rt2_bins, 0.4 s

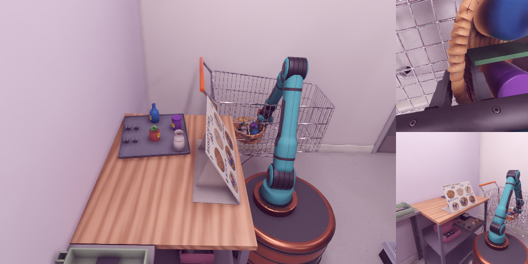R 299 -553 543, 12 8 -99, 87 47 14, 27. Base. Camera 50 1181 1692, 34 -74 -58, -90 -43 3

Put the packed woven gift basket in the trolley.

0 126 126 151 127 127 128 186 128 128 128
